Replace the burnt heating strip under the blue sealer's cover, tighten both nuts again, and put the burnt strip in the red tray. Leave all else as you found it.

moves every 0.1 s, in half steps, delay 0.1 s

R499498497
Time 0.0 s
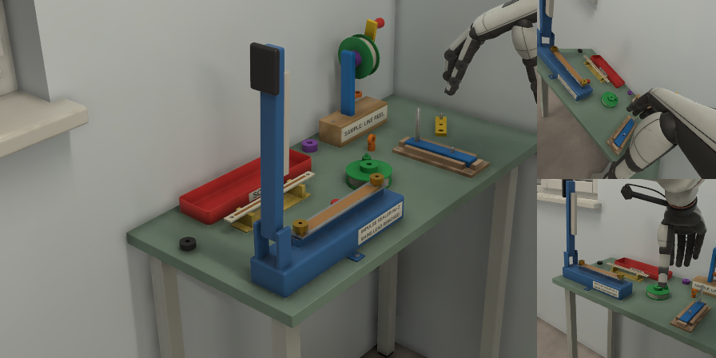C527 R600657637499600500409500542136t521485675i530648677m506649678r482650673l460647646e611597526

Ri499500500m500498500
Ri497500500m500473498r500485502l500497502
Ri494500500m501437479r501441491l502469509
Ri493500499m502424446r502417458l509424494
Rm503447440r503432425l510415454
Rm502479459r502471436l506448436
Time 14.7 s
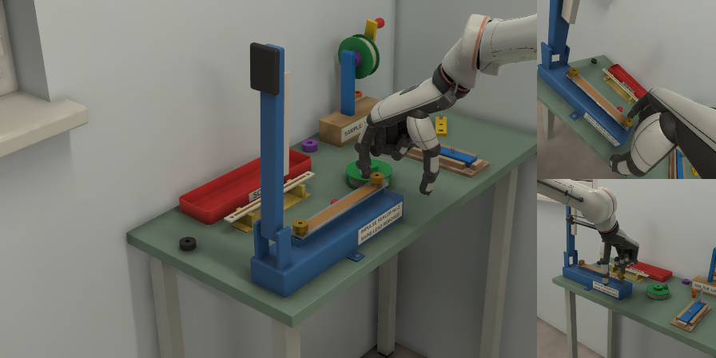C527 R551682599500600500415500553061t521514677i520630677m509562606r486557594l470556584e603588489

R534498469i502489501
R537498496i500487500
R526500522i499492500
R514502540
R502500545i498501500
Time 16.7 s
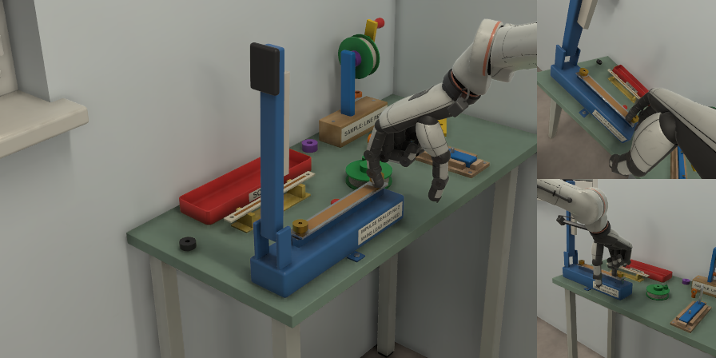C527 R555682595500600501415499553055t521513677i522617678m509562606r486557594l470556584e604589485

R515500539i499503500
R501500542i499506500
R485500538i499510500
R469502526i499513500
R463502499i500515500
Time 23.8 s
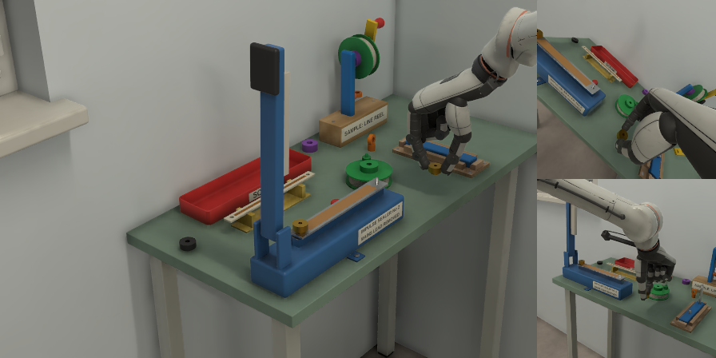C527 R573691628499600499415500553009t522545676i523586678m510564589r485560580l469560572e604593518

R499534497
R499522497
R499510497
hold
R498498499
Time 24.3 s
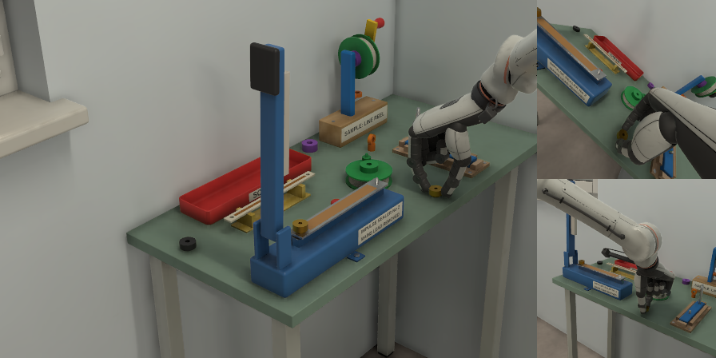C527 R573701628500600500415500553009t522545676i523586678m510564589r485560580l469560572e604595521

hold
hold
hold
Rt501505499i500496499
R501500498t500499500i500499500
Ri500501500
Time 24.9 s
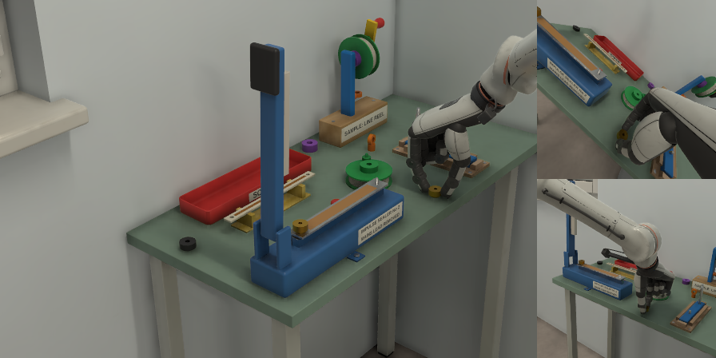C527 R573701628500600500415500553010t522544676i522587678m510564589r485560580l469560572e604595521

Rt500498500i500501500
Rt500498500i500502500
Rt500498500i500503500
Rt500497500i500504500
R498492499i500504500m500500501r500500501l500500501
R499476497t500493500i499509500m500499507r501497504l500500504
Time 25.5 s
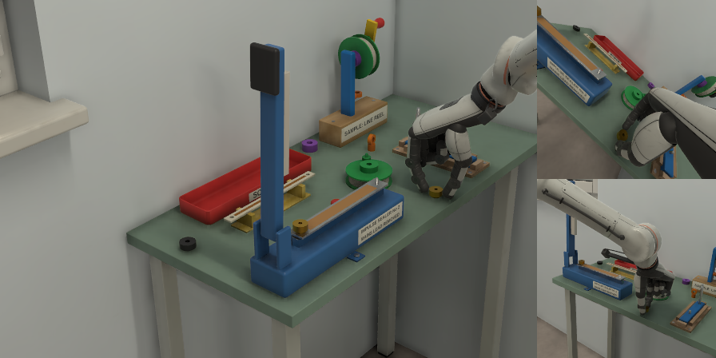C527 R573701628500600500415500553016t521540676i522591678m510564589r485560580l469560572e604595521

R498452496t500490500i499511500m499499508r500497509l501497507
R496430495t500492500m499500508r500499506l502495506
R490414490m499500508r500500503l501498506
R476412477m500499507r500500503l501499505
R467424469497504501500m500498505l500500503
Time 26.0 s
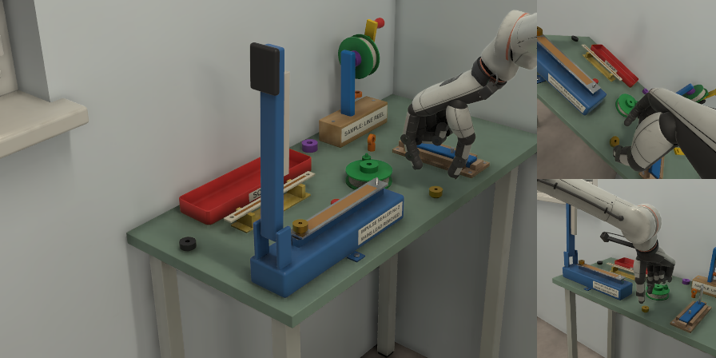C527 R571684627500600500415499553031t521530676i522603678m509563601r486558588l470556581e603592513

R465456466495516504500m500500503r500500503l500500502
R459486462492524509500m500500502r500500503
R445496447493526512500r500500503l501500501
R432498435494526510500
R426498429494526510500
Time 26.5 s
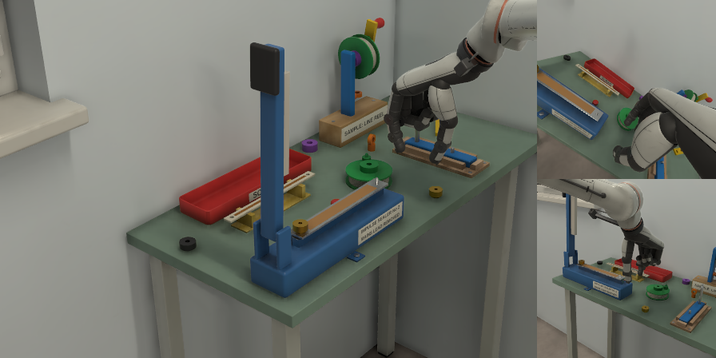C527 R558676615493600496426497568031t521530676i522604678m509562605r486557593l470556584e602589497

R426500429494526510500r500500501
R427500430494526510500
R427498430492524509500
R426498429491526511500
R428500433494526510500
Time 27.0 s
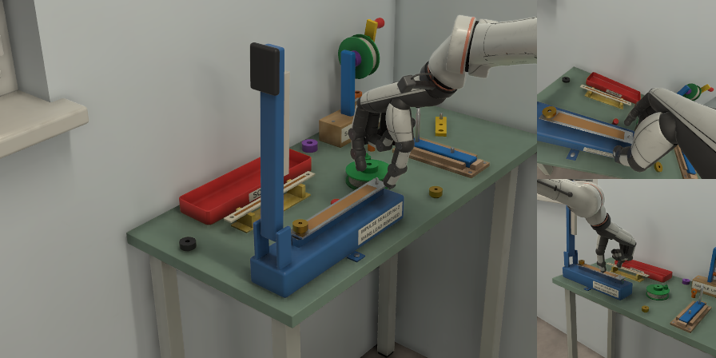C527 R539676597484598493443497582031t521530676i522604678m509562605r486557594l470555585e605589483

R432500435494524510500
R435498437494522510500
R441498443492522509500
R445500447492522509500
R456500460494520510500
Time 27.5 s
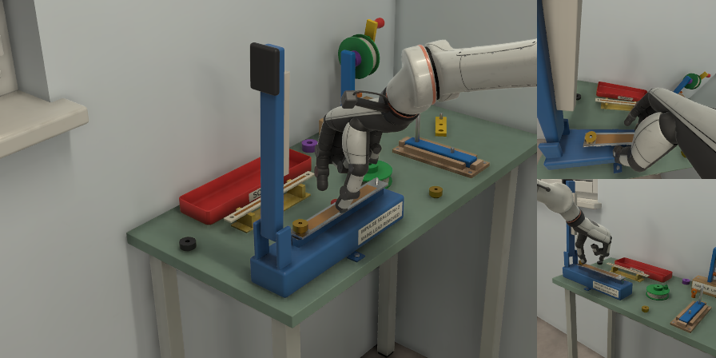C527 R520676580474596492464498593031t521530676i522604678m509562605r486557594l470555585e613590475

R469500470494520510500
R476500477494514506500
R475500476
R475504476
R482508483499500502500
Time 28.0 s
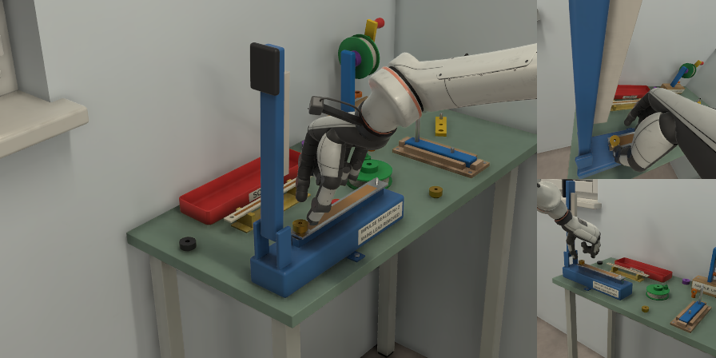C527 R511677571467594493478500598031t521530676i522604678m509562605r486557594l470555585e616590476

R491508492
R497504498
hold
hold
hold
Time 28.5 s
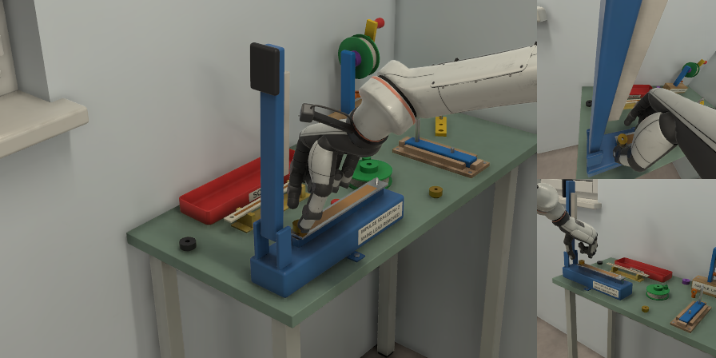C527 R508678569467594492478500598031t521530676i522604678m509562605r486557594l470555585e616590477

hold
hold
R503506499t500503500i500497500
R504516500t500505500i500495500
R504520500
R502518501t500504500i500495500
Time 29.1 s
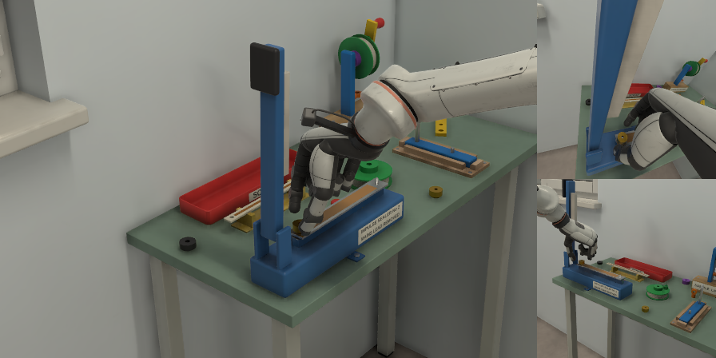C527 R509681569467594492478500598025t521534676i522600678m509562605r486557594l470555585e616590477

R500512500t500503500i500495500
R500508500t500503500i500495500
Rt500503500i500495500
Rt500504500i500495500
Rt500504500i500495500
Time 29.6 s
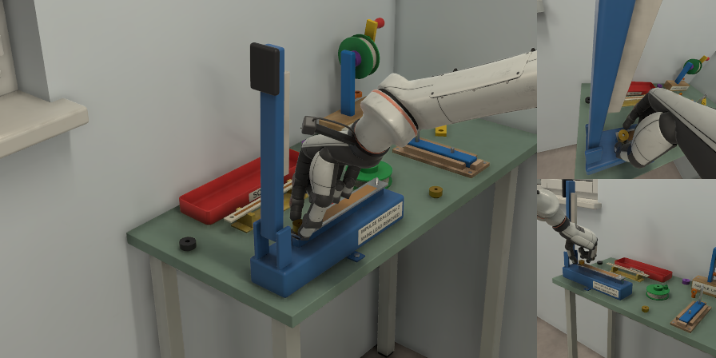C527 R509683569467594492478500598018t522538676i522594678m509562605r486557594l470555585e615590478

Rt500504500i500495500
Rt500504500i500494500
Rt500504500i500494500
Rt500504500i500499499
Rt500503499i501494498
Rt501511497i502486496m500500496r500500496l500501497
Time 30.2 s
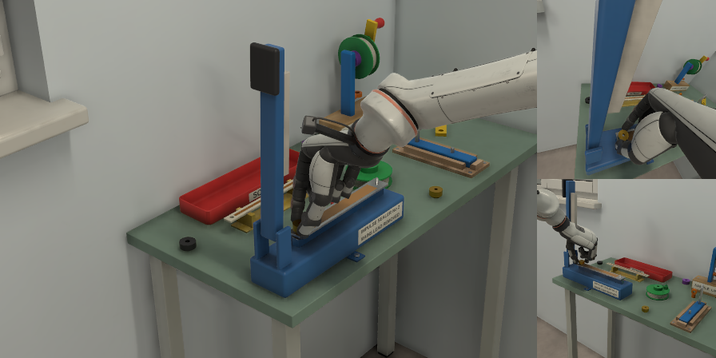C527 R509683569466594492478500598010t522544677i522588678m509562605r486557594l470555585e615590478

R501500498500498500500t501518494i503479493l501500496
R502500501500486500500t501520494i503478493m500500495r500500496l501501496
R502500501500476500500t501520494i503478492m500500495r500500496l501501496
R501500503500472500500r500500496
R501500503500470500500m500500496r500501496l500501497
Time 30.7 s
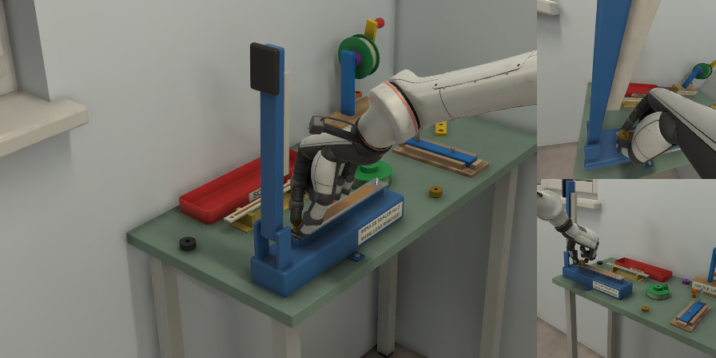C527 R509683569468594489466500594008t522545676i522586678m509562599r486557588l470557579e614590478

R501500503498470499500m500500496r500501496l500501497
R501500503498468499500
R501500503500466500500m500500496r499501496l500501497
R501500503499466502500
R501500503499466502500m500500496r500501497l500501497
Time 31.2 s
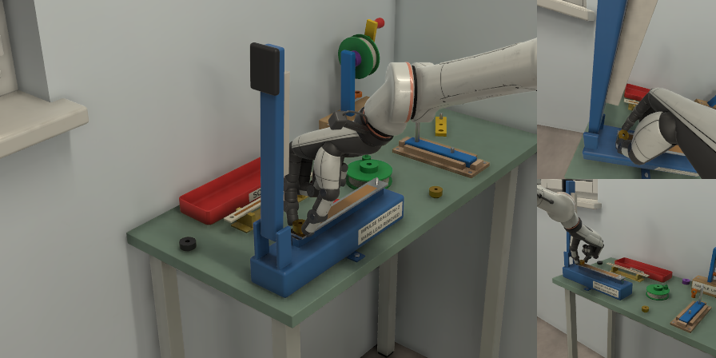C527 R508683569474594480440500580008t522545676i522586678m509563593r486558582l469559574e609589481

R501500503499466502500m500501497r500502498
R499500502499464502500
R499500502499466502500
R501500503500472500500
R501500503500484500500
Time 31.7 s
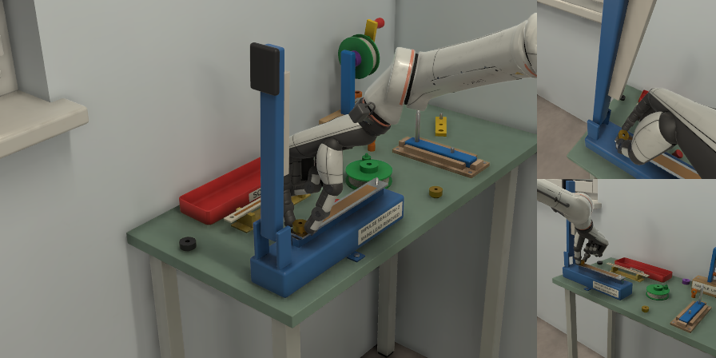C527 R508683569480594472418500557008t521545676i522586678m509564590r486560579l469559572e603588489

R502500501
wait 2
Rt501512497i502487496
Rt500502500i500498500
Rt500499500i500501500
Rt500499500i500501500
Rt500498499i500501499
Rt500498500i500502500
Rt500493500i499509500m500500503r500499502l501498503
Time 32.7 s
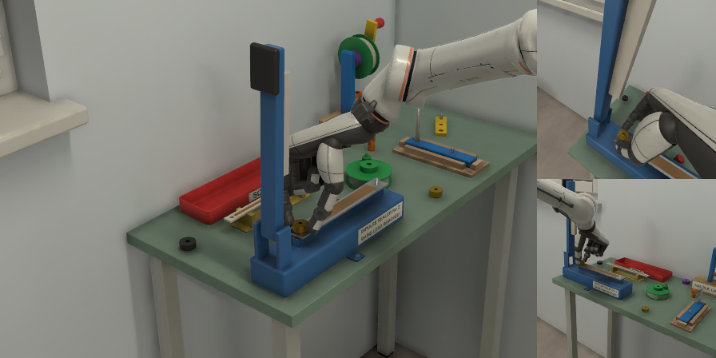C527 R508683569482594471415500553012t522543676i522588678m509564590r486560579l469559572e601589492

Rt500488501i499514500m500496506r500499505l500498505
Rt500484500i500516500m500498509r500499505l501496506
Rt500483500i500516500m500500505r500498509l501498507
Rt500482500i500516500m499501508l501500505
Rt500488500i500512500m499500507r500499506l500501504
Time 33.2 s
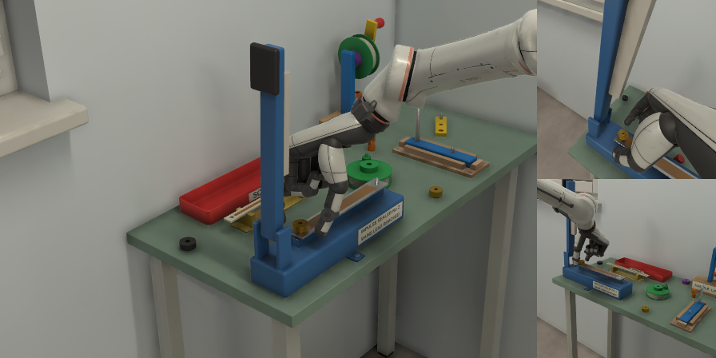C527 R508683569482594471415500553038t521525677i521607678m509561598r486558587l470555579e601589492

Rl500500503
Rr500500502
hold
Rr500500501l501500501
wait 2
R534498478
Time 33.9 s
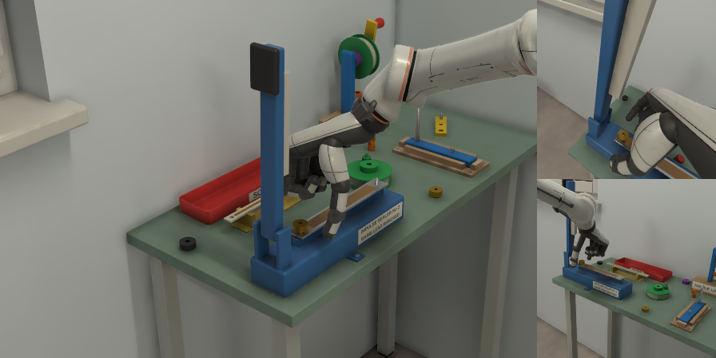C527 R508683569482594471415500553056t521513677i521619678m508561605r486557594l470555585e601589492

R562496457
R547496451
R516498456
R519500460497498498500i501491500
R536500470i500487500
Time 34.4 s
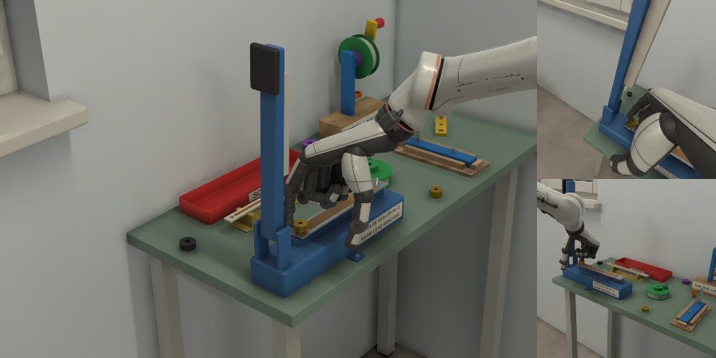C527 R517682559481594472415499553061t521513677i522629678m508561605r486557594l470556585e608589481

R536500498i499487500
R524500523i499493500
R513502538i499500500
R503502539i499504500
R483500537i499508500
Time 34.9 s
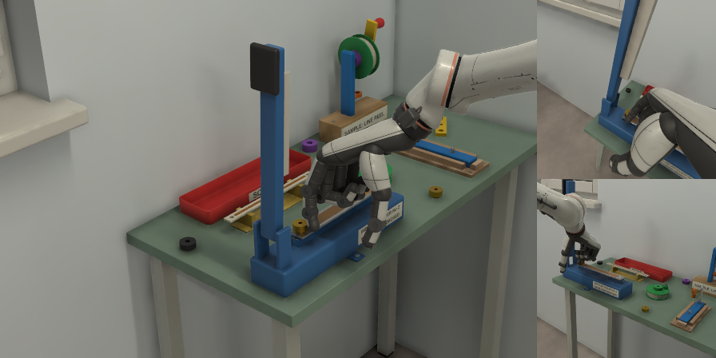C527 R523682562481594471415500553052t521513677i522611678m508561605r486557594l470556585e608589479

R469500526i499512500
R465500500i500513500
R470500476i501512500
R482500459
R496500456i503499501
